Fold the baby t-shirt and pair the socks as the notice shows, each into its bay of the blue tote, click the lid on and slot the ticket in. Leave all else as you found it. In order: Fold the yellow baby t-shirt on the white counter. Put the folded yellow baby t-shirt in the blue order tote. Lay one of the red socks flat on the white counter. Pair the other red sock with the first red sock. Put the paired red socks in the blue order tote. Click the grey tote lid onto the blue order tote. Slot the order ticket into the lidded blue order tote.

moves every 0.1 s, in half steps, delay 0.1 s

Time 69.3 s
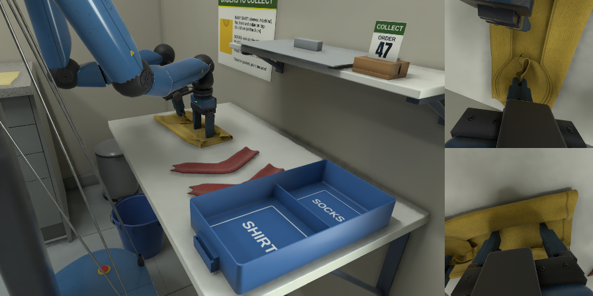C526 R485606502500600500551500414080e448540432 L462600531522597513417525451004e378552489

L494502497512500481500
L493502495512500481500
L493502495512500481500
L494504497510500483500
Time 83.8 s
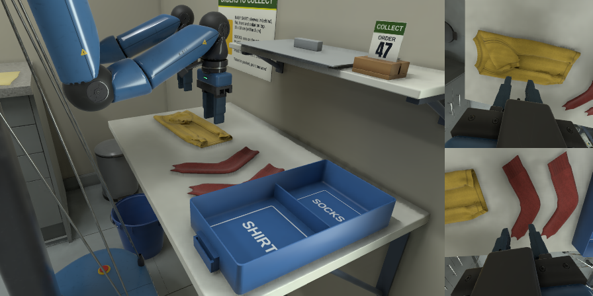C526 R496572447499600500558501418039e436538400 L469570518500600500557500418031e396536495

hold
hold
hold
hold
L510506485
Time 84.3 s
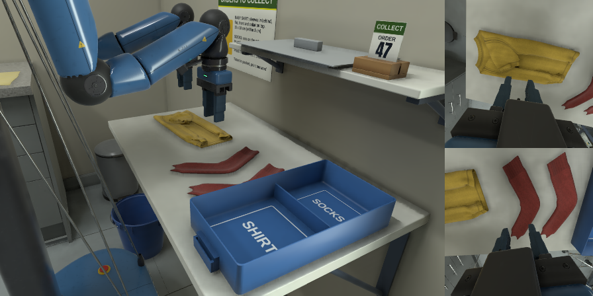C526 R496572447499600500558501418039e435535400 L469570518500600500557500418031e396533494

L523514469
L528518461
L531522458
L533524456
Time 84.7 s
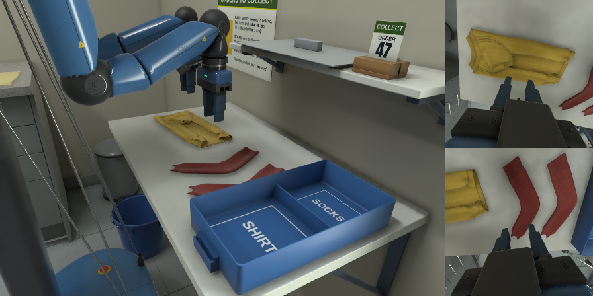C526 R496572447499600500558501418039e435535400 L473573512500600500557501418031e398533493

L535524454
L533526454498500498500
L533528456
L531530458
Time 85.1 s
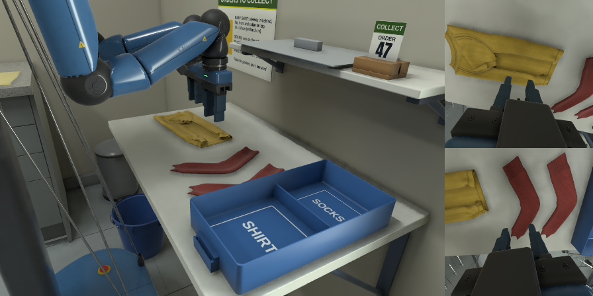C526 R496572447499600500558501418039e435535400 L480578502500600500557500418031e402532492

L531530458
L528530463
L524532467
L519532474
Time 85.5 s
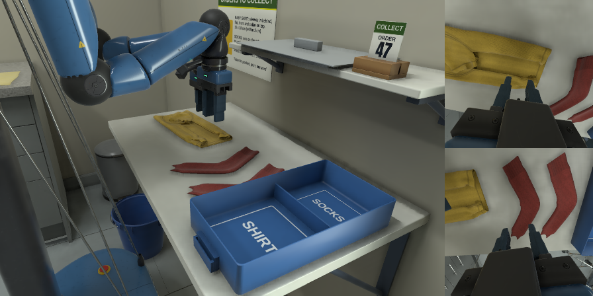C526 R496572447499600500558501418039e435535400 L487585493500600500557500418031e407530490

L514532480
L512530484
L511528487
L509530489500502498500
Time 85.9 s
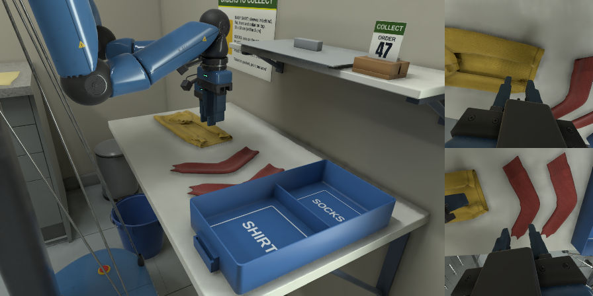C526 R496572447499600500558501418039e435535400 L490592488500600500557500418031e411529488

L509530489
L507526491
L505524493
L504524496
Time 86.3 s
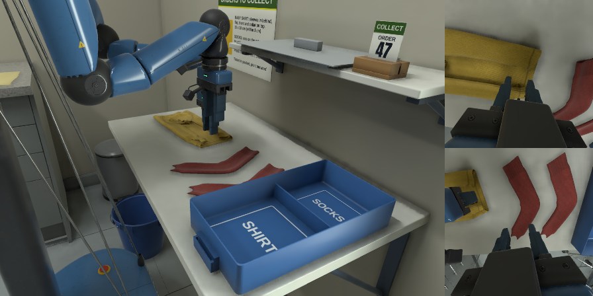C526 R496572447499600500558501418039e435535400 L492599486500600500556499417031e413528488

L502522498
L502518498
L502516498
hold
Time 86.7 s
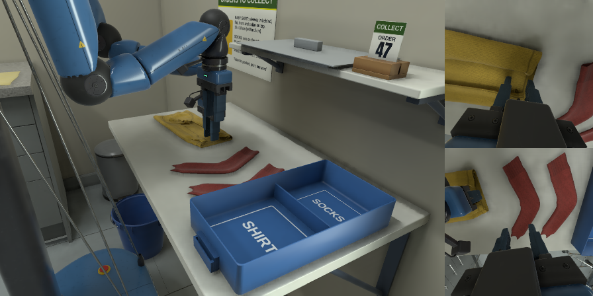C526 R496572447499600500558501418039e435535400 L493604485500600500556499417031e415527487

L500502500
hold
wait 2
L500502500
L500504500
